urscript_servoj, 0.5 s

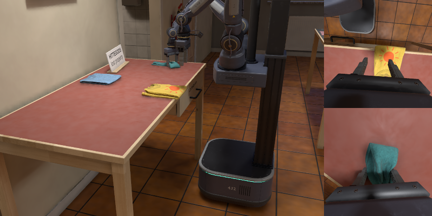R joints 1 53 4 91 -35 43 64, 515 -170 813, 0 0 -100, 57 82 0, 62. L joints -1 0 -15 129 -26 49 2, 297 308 962, 0 0 -100, 0 100 0, 60. Torso joints 522. Base. Camera -140 1847 1364, 32 -87 -38, -94 -34 -2
servoj([0.0151, 0.9165, 0.0749, 1.5857, -0.6179, 0.7554, 1.1231]) # right
rq_move(111) # right
servoj([-0.0098, -0.0038, -0.2682, 2.2491, -0.4517, 0.8503, 0.0308]) # left
rq_move(116) # left
set_torso([0.522])
set_base([0.000, 0.000, 0.0000])

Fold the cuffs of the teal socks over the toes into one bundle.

servoj([-0.0006, 0.9152, 0.0773, 1.5744, -0.6137, 0.7662, 1.1316]) # right
rq_move(22) # right
set_base([0.000, 0.000, -0.0001])
